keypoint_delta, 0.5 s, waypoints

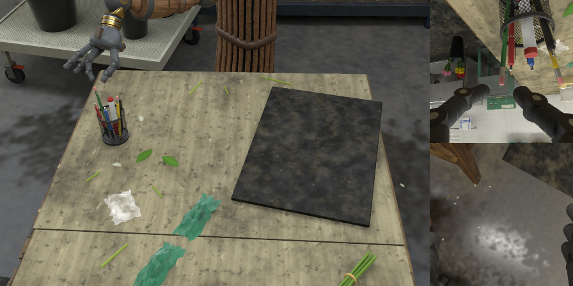R -685 812 1730, 5 93 -35, -92 -9 -38, 126, tips 0 -75 145, 23 74 147, 0 74 147, -23 74 147. L -371 854 1244, -25 66 -71, 90 -11 -42, 24, tips 0 22 145, 23 -102 129, 0 -20 147, -23 -103 129. Camera 1927, -3 67 74, 100 4 0

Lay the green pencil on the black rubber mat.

R500500500 L495529479503500499495501503t500500500i500500500m500500499r500500500
